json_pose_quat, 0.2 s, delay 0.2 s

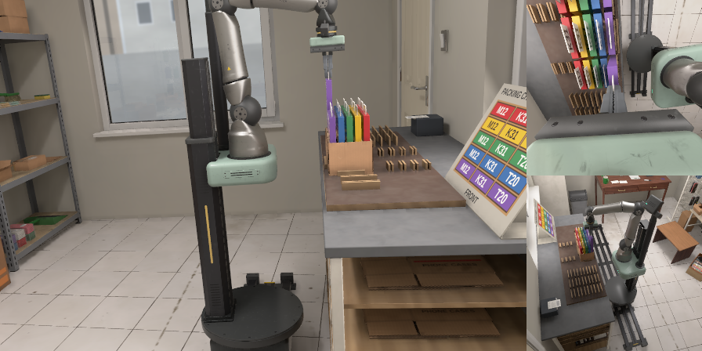R 333 -106 1165, 0 0 -100, -100 8 0, 1. Base. Camera 162 -1702 1251, -4 97 -25, 100 3 -7
{"arm": {"position": [0.333, -0.106, 1.165], "rotation": [0.002, -0.677, 0.736, 0.000], "gripper": 0.001}, "base": [0.000, 0.000, 0.000]}

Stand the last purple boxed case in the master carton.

{"arm": {"position": [0.333, -0.107, 1.107], "rotation": [0.003, -0.677, 0.736, 0.000]}}
